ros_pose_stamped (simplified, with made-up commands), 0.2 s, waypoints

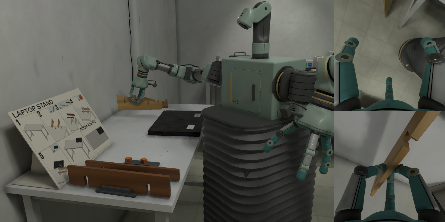R 249 -714 865, 22 -21 -95, 71 71 1, 4, tips 0 -15 145, 6 6 143, -3 6 144. L 305 389 920, 31 -15 -94, 16 -97 20, 142, tips 0 82 147, 70 -41 147, -71 -41 146. Base. Camera 890 793 1245, -47 -84 -27, -87 50 -5
right_pose: {position: {x: 0.2487, y: -0.7138, z: 0.8652}, orientation: {x: 0.379, y: 0.913, z: -0.054, w: 0.143}}
right_gripper: {position: 0.0044}
right_thumb: {thumb_x: 0.0000, thumb_y: -0.0153, thumb_z: 0.1450}
right_index: {index_x: 0.0062, index_y: 0.0058, index_z: 0.1435}
right_middle: {middle_x: -0.0032, middle_y: 0.0060, middle_z: 0.1441}
left_pose: {position: {x: 0.3051, y: 0.3887, z: 0.9201}, orientation: {x: 0.981, y: 0.093, z: 0.148, w: 0.089}}
left_gripper: {position: 0.1421}
left_thumb: {thumb_x: 0.0000, thumb_y: 0.0821, thumb_z: 0.1466}
left_index: {index_x: 0.0704, index_y: -0.0408, index_z: 0.1469}
left_middle: {middle_x: -0.0707, middle_y: -0.0411, middle_z: 0.1464}
base: {forward: 0.0000, left: 0.0000, turn_left: 0.000}

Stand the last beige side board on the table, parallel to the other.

right_pose: {position: {x: 0.2226, y: -0.7595, z: 0.8376}, orientation: {x: 0.378, y: 0.913, z: -0.057, w: 0.144}}
right_gripper: {position: 0.0438}
right_thumb: {thumb_x: 0.0000, thumb_y: 0.0199, thumb_z: 0.1195}
right_index: {index_x: -0.0284, index_y: -0.0167, index_z: 0.1035}
right_middle: {middle_x: 0.0313, middle_y: -0.0184, middle_z: 0.1015}
left_pose: {position: {x: 0.3050, y: 0.3889, z: 0.9202}, orientation: {x: 0.980, y: 0.093, z: 0.148, w: 0.089}}
left_thumb: {thumb_x: 0.0000, thumb_y: 0.0820, thumb_z: 0.1466}
left_index: {index_x: 0.0707, index_y: -0.0406, index_z: 0.1470}
left_middle: {middle_x: -0.0707, middle_y: -0.0412, middle_z: 0.1463}
base: {forward: -0.0001, left: 0.0000, turn_left: 0.000}
